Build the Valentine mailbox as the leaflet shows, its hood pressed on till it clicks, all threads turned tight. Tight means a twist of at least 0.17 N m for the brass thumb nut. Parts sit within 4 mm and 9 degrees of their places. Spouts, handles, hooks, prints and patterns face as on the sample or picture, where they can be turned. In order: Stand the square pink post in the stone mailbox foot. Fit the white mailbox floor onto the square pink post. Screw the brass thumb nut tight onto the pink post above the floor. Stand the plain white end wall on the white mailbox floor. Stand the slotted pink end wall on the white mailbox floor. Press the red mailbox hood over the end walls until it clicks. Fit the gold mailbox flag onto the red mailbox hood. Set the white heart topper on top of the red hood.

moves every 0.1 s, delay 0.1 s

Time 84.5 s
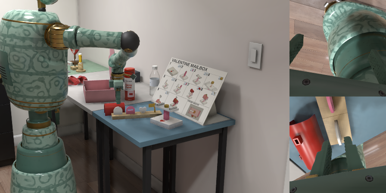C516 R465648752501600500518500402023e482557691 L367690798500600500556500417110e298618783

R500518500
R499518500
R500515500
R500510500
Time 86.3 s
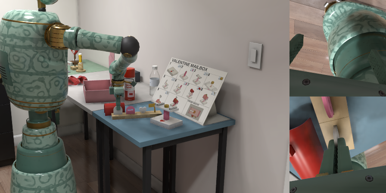C516 R465655752500600501519501402003e482561692 L367690798500600500556500417110e298618783

R507465498499498500500
R513460496499496500500
R522460494499494500500
R530464492500492500500
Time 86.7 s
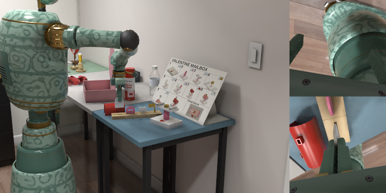C516 R468642751500600501521500402003e482554688 L367690798500600500556500417110e298618783

R535471491500491500500
R538477490499490500500
R540481490499490499500
R540485489500490499500
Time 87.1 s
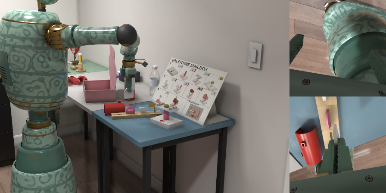C516 R482629747500600500533500406003e480548680 L367690798500600500556500417110e298618783

R541489489500489499500
R542493488500489500500
R542496489499489500500
R542499489500489499500
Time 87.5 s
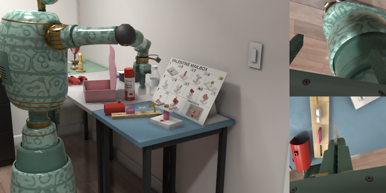C516 R502624742500600500549500413003e479548677 L367690798500600500556500417110e298618783

R540504489500489499500
R537509490500490499500
R528515493499492499500e503507510
R518518496500495499500e503507509
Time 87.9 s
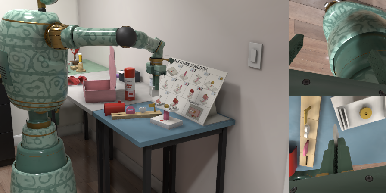C516 R516626738500600500560500420003e480551679 L367690798500600501556500417110e298618783

R508515498
R502510499
R500504500
hold
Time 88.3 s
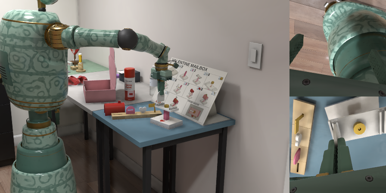C516 R521632737501600500564500423003e480553682 L367690798500600501556501417110e298618783

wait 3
R499500500
R499501501499500500500
R499502501
R499503500
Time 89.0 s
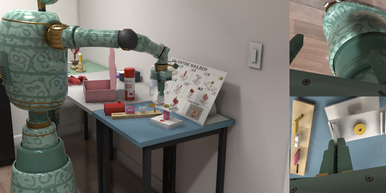C516 R521632737501600500564499423003e481554682 L367690798500600500556501417110e298618783

R499503500
R499503500
R500503500
R500504500
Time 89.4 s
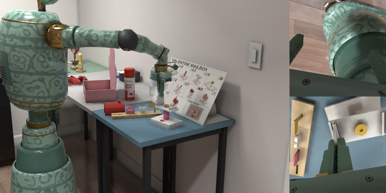C516 R521634737501600499564499423003e481554683 L367690798500600500556500417110e298618783

R500504500
R500503500
R500503500
R499503500
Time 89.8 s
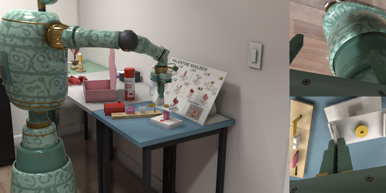C516 R521635737501600499564499423003e481555683 L367690798500600500556501417110e298618783

hold
hold
hold
R500500500
R500500500500500500514
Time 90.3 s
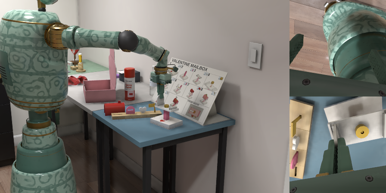C516 R521636737501600499564499423003e481555683 L367690798500600500556500417110e298618783

hold
hold
hold
hold
